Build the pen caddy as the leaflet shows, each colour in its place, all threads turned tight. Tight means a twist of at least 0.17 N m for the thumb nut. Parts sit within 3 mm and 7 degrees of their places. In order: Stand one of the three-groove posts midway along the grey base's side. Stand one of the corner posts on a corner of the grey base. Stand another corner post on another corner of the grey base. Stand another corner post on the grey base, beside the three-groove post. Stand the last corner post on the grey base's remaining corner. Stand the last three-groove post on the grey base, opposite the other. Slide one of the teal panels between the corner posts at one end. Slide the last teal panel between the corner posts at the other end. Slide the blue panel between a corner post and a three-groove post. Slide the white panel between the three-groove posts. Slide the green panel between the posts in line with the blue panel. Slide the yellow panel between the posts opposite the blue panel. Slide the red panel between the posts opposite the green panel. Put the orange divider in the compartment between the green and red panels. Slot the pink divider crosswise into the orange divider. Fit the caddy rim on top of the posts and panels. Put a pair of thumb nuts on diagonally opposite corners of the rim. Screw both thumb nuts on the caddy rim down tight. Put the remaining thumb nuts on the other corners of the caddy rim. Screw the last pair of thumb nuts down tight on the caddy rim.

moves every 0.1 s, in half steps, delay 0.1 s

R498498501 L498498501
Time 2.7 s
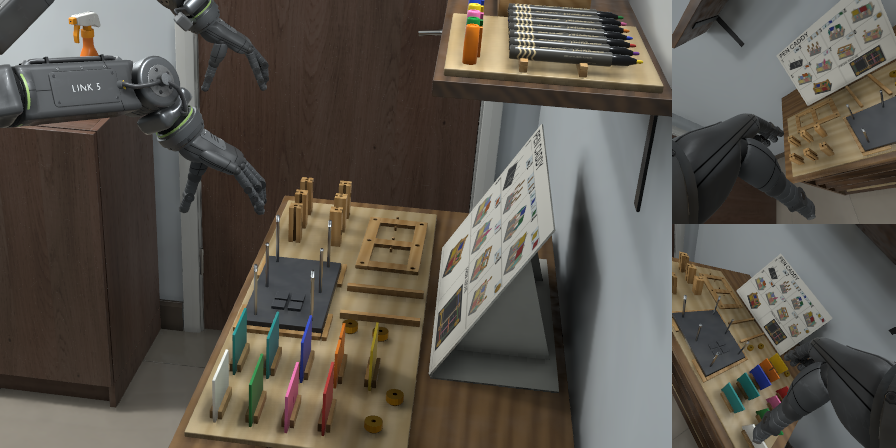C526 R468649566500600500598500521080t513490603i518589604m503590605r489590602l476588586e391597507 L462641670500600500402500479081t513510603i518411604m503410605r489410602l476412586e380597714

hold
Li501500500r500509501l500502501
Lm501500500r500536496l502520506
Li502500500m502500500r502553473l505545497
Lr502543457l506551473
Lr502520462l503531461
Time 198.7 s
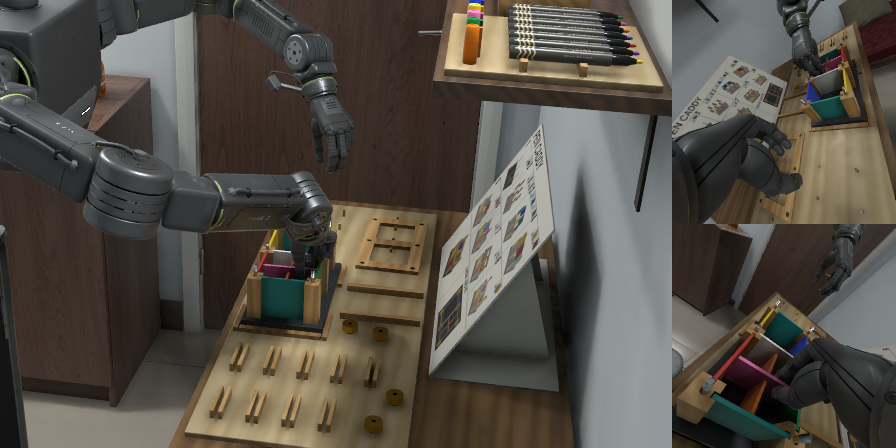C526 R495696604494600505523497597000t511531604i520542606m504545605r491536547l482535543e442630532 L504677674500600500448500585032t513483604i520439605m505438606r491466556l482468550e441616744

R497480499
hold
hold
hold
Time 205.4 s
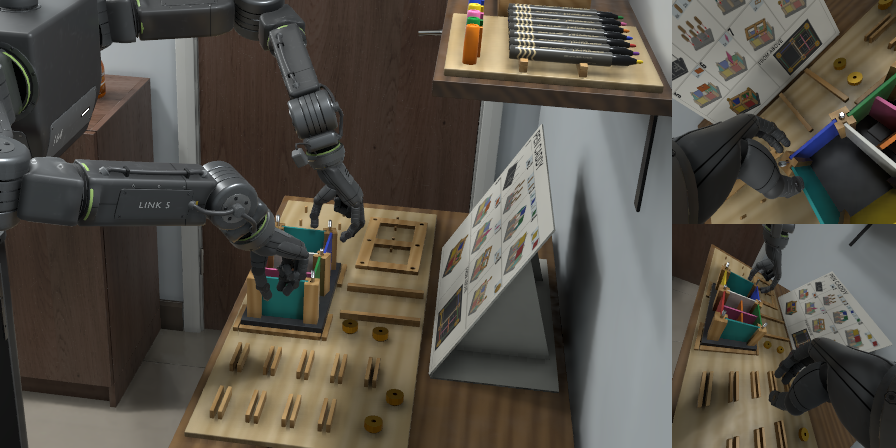C526 R487677557500600500574500567016t513525604i520554605m505553605r492533555l482533550e408616506 L506692636470595504406469514041t513487604i520434605m505434605r491466556l482468550e469615703

L493498499
L488496497
L484496494
L487498495
L489498496
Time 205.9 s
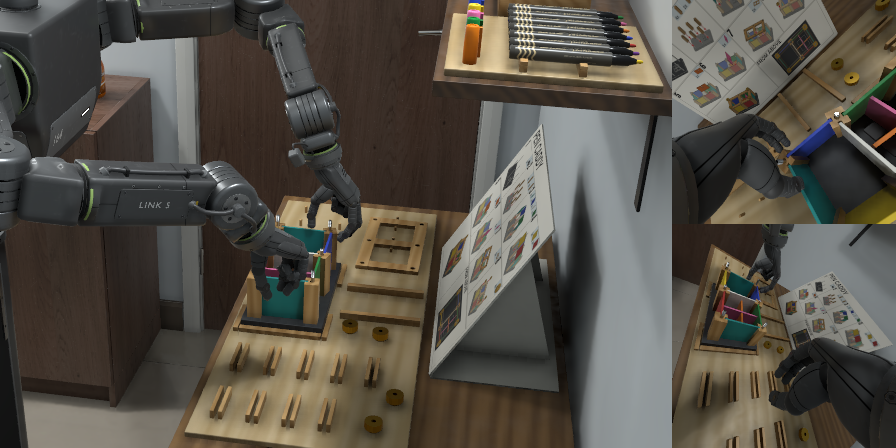C526 R487677557500600500574500567016t513525604i520554605m505553605r492533555l482533550e408616506 L505692635470595504406469513041t513487604i520434605m505434605r491466556l482468550e470615703

hold
L495500498
L497500497
L497500497
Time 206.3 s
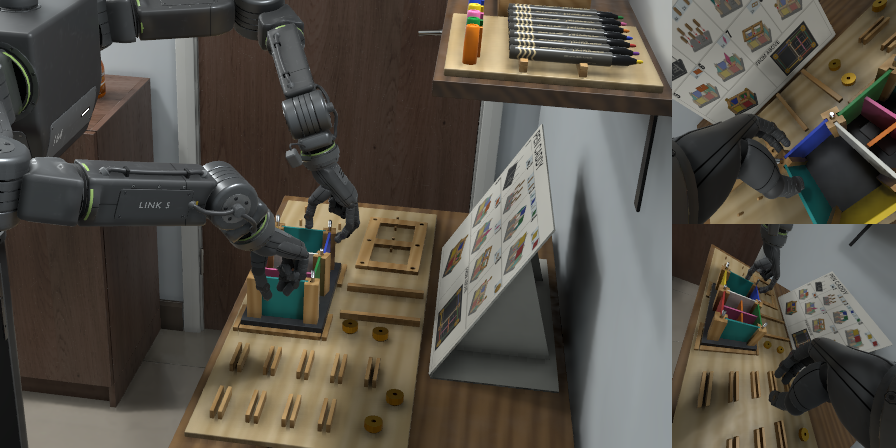C526 R487677557500600500574500567016t513525604i520554605m505553605r492533555l482533550e408616506 L504692634470595504406469514041t513487604i520434605m505434605r491466556l482468550e470615703

L495498498
L496498500
hold
hold
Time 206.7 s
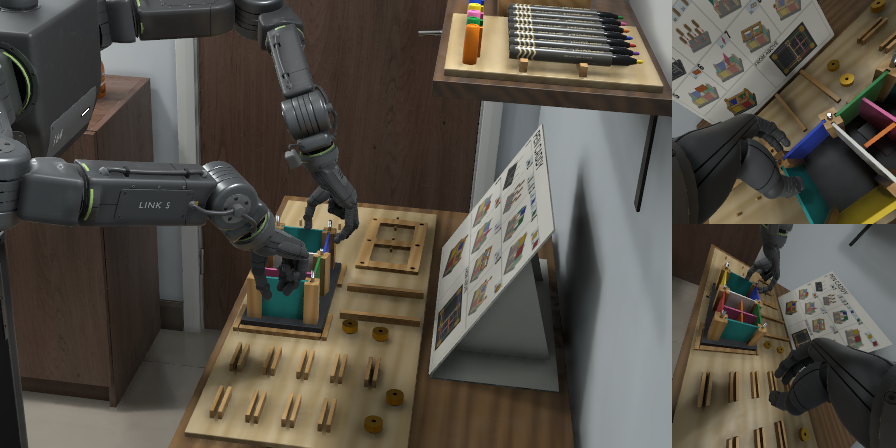C526 R487677557500600500574500567016t513525604i520554605m505553605r492533555l482533550e408616506 L504692634470595504406469513041t513487604i520434605m505433605r491466556l482468550e470615702

L504492500499500503500
L511482500
L511464500
L507448501
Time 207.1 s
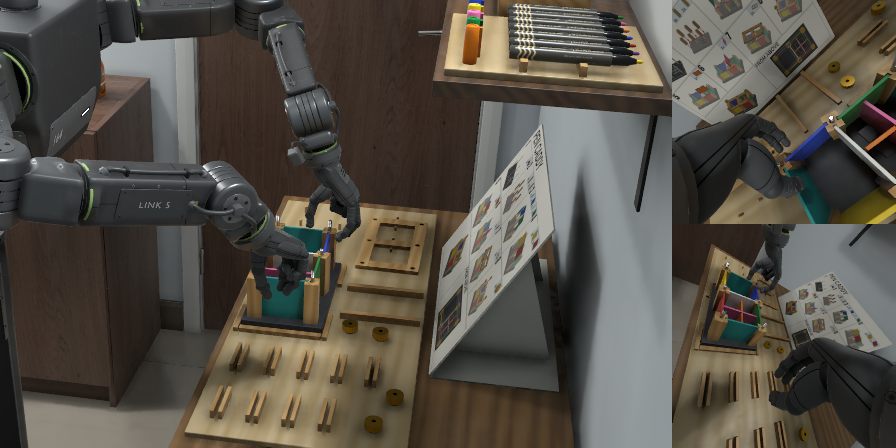C526 R487677557500600500574500567016t513525604i520554605m505553605r492533555l482533550e408616506 L505690634469595504406468514041t513487604i520434605m505433605r491466556l482468550e470614702

L503444501
L501448502e496470502
L499466503
hold
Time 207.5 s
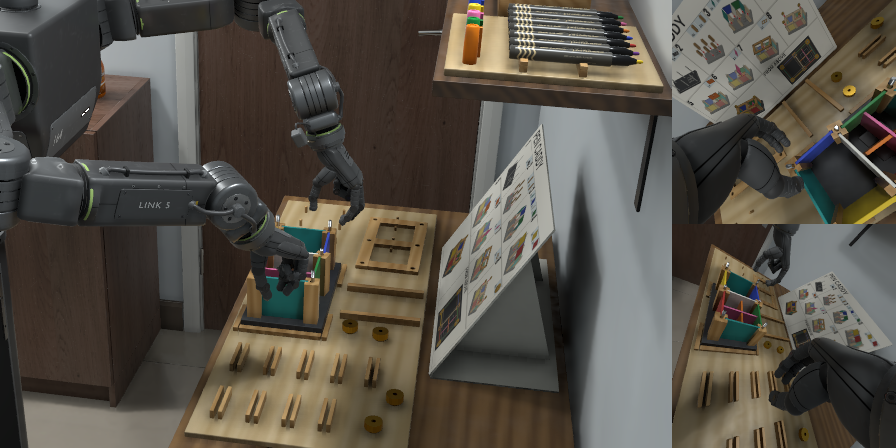C526 R487677557500600500574500567016t513525604i520554605m505553605r492533555l482533550e408616506 L506682633469595504406468514041t513487604i520434605m505433605r491466556l482468550e469611703

hold
L498496501
hold
hold
L495496478
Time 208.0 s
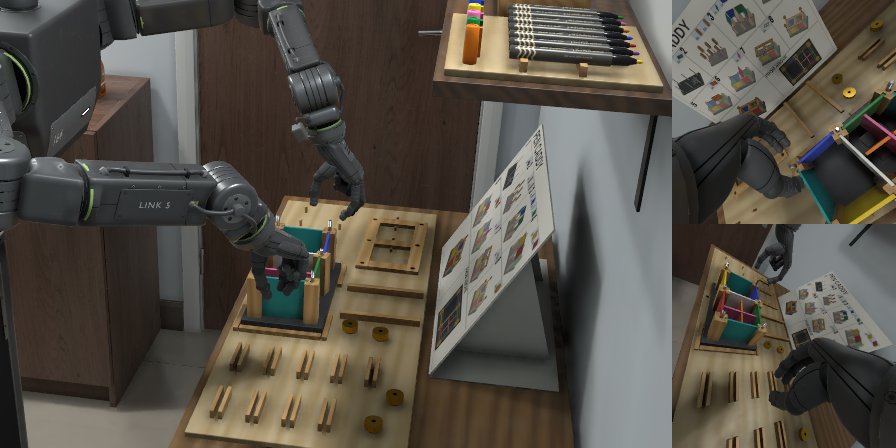C526 R487677557500600500574500567016t513525604i520554605m505553605r492533555l482533550e408616506 L506680633469595504406468514041t513487604i520434605m505433605r491466556l482468550e469609703

L491496451
L489500422501500497500
L487506409
L488526424
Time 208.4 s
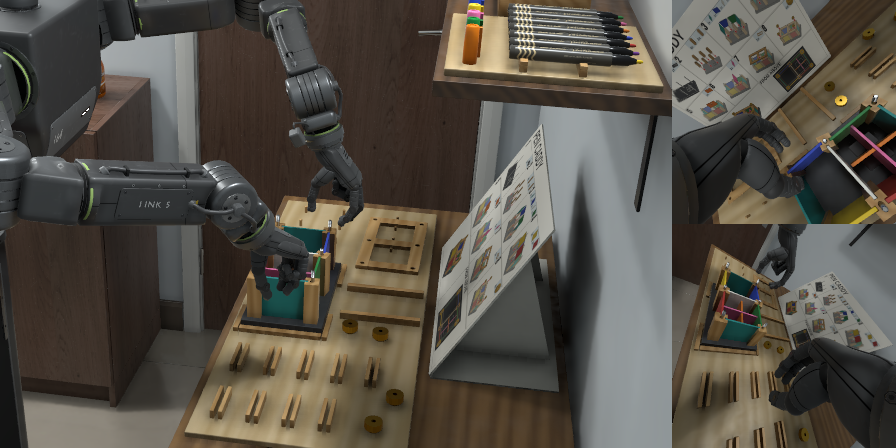C526 R487677558500600500574500567016t513525604i520554605m505553605r492533555l482533550e408616506 L505680625469595504406469513041t513487604i520434605m505433605r491466556l482468550e470609697

L488546450e508526446
L492558477
L493558494
L496542502
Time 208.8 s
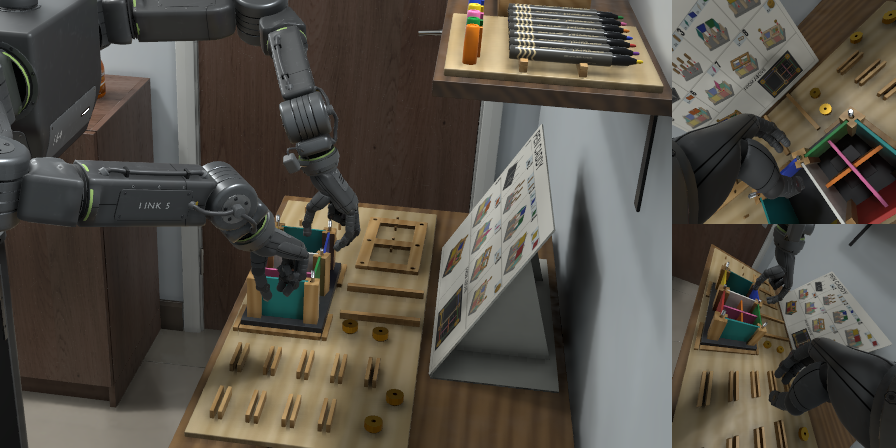C526 R487677557500600500574500567016t513525604i520554605m505553605r492533555l482533550e408616506 L503687617469595505406469513041t513487604i520434605m505433605r491466556l482468550e472613687

hold
hold
hold
hold
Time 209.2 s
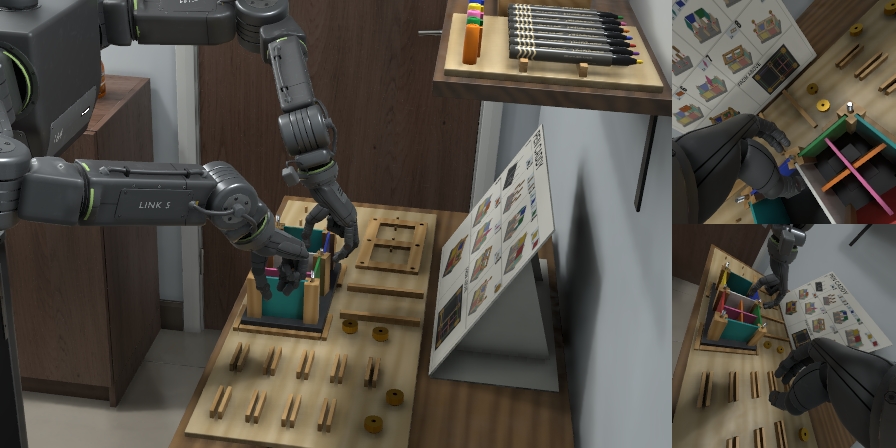C526 R487677557500600500574500567016t513525604i520554605m505553605r492533555l482533550e408616506 L503692616470595505406469513041t513487604i520434605m505433605r491466556l482468550e472616686

hold
L496498506
L493500510
L492500510
L490500511498500501500
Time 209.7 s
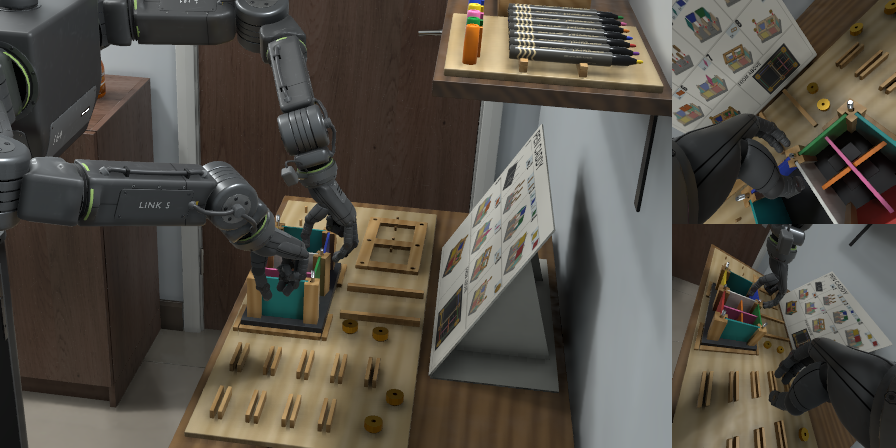C526 R487677557500600500574500567016t513525604i520554605m505553605r492533555l482533550e408616506 L503692617470595505406469513041t513487604i520434605m505433605r491466556l482468550e472616687

hold
L495498509
hold
L496498506
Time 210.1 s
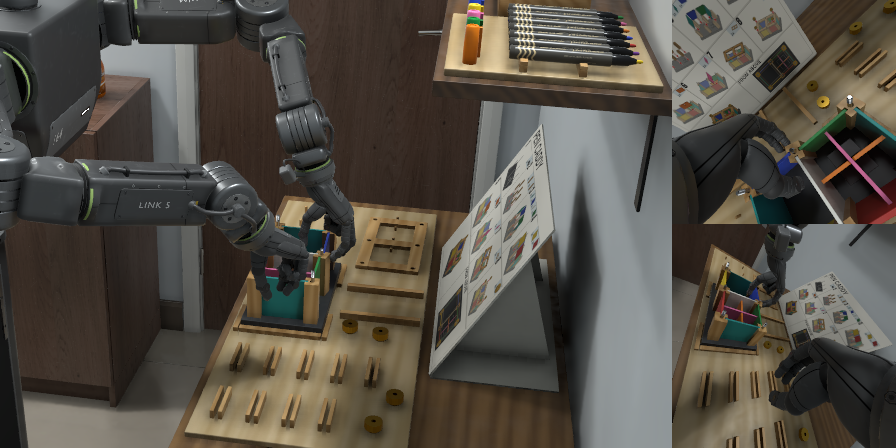C526 R487677557500600500574500567016t513525604i520554605m505553605r492533555l482533550e408616506 L502692618469595504406469514041t513487604i520434605m505433605r491466556l482468550e472616688

hold
hold
hold
hold
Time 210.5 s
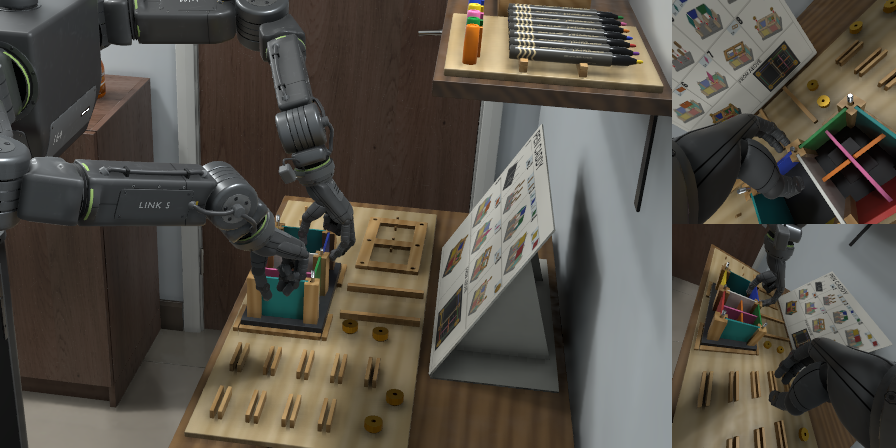C526 R487677557500600500574500567016t513525604i520554605m505553605r492533555l482533550e408616506 L502692619469595504406469514041t513487604i520434605m505433605r491466556l482468550e472616689

hold
hold
L497500503502500499500
hold
hold
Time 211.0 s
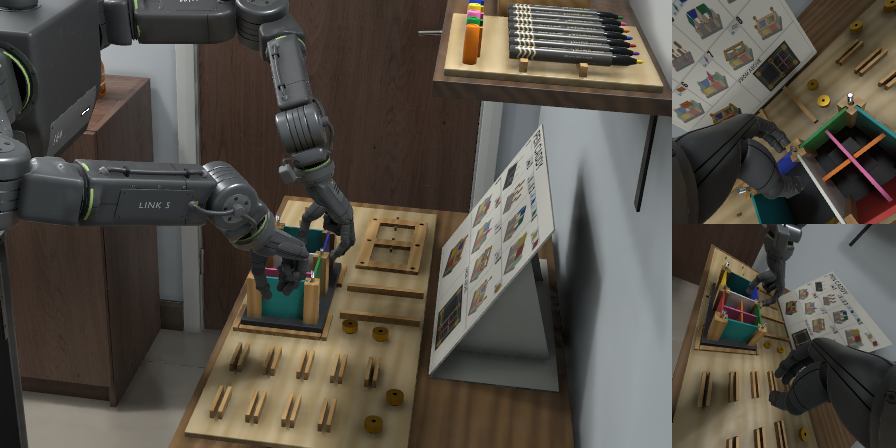C526 R487677557500600500574500567016t513525604i520554605m505553605r492533555l482533550e408616506 L502692619469595504406469513041t513487604i520434605m505433605r491466556l482468550e472616689

hold
L497498503
hold
L496498502
L496498502
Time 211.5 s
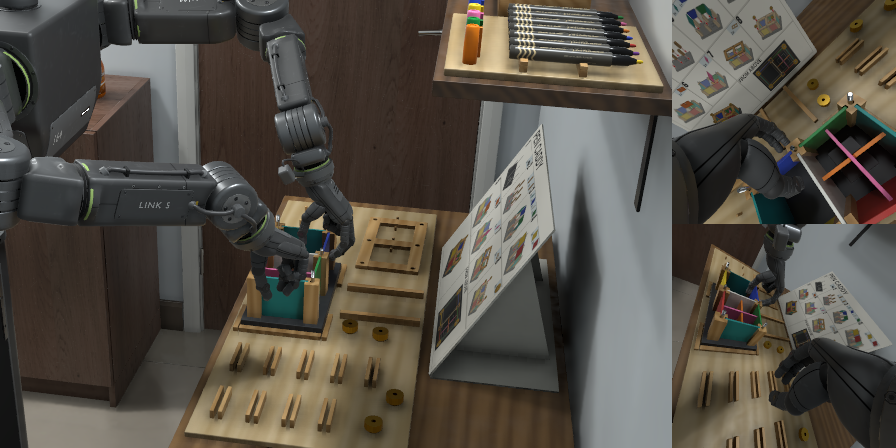C526 R487677557500600500574500567016t513525604i520554605m505553605r492533555l482533550e408616506 L502692619469595505406469513041t513487604i520434605m505433605r491466556l482468550e472615689

hold
hold
L505492502497502499500
L513484499
L513464499
